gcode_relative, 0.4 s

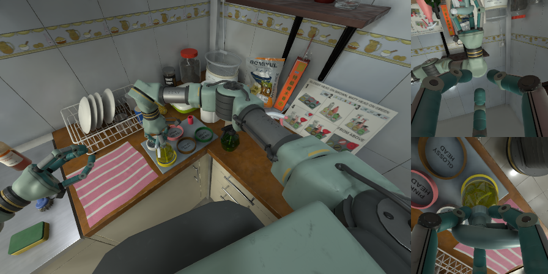R 571 -15 148, 0 -2 -100, -58 82 -1, 28, tips 0 -22 147, 20 11 147, -18 11 146. L 475 197 298, 50 -87 0, 80 46 -38, 26, tips 0 21 146, 18 -11 147, -18 -10 146. Base. Head -22 49. Camera 99 -27 672, 61 -25 -75, -38 -92 0

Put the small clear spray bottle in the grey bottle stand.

T1 G91 G1 X-0.1 Y0.0 Z-7.1 A0.0 B0.0 C0.0 S12.8
T1 M100 (thumb) 1.0 0.5 -0.5
T2 G91 G1 X0.0 Y0.0 Z0.0 A0.0 B0.0 C0.0 S26.1
